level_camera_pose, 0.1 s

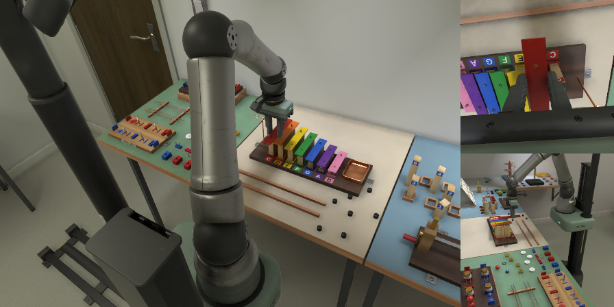R 70 650 842, 0 100 -1, -81 0 59, 27. Base. Camera 810, -8 65 76, 99 12 0
R518662460500600499419500559027 B500500500

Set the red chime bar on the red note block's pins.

R518664473500600500418500557017
